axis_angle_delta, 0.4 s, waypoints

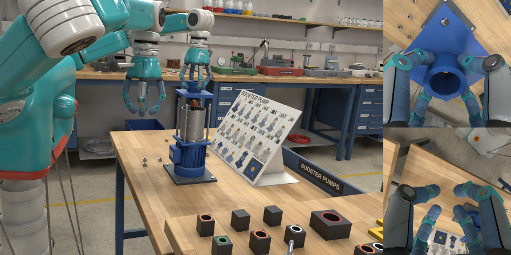R 361 -221 310, -1 0 -100, 11 99 0, 28, tips 0 -21 123, 21 0 123, 0 21 123, -20 0 123. L 537 105 319, -1 0 -100, 99 16 -1, 41, tips 0 26 123, 30 0 123, 0 -28 123, -26 0 122. Base. Camera 349 -1027 498, 16 95 -27, 99 -14 7

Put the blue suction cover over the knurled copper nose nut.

right position: -0.1 0.1 0.0; gripper: 2.8; thumb: 0.0 0.0 0.0; index: 0.1 0.0 0.0; middle: 0.0 0.0 0.0; ring: -0.1 0.0 0.0
left position: 0.3 -0.5 -1.0; rotation: -0.09 -0.19 0.98 2.4; gripper: 2.6; thumb: 0.0 -1.7 -0.7; index: -2.7 -0.1 -1.3; middle: 0.4 2.6 -1.3; ring: 2.1 -0.1 -1.0
base: 0.0 0.0 0.0
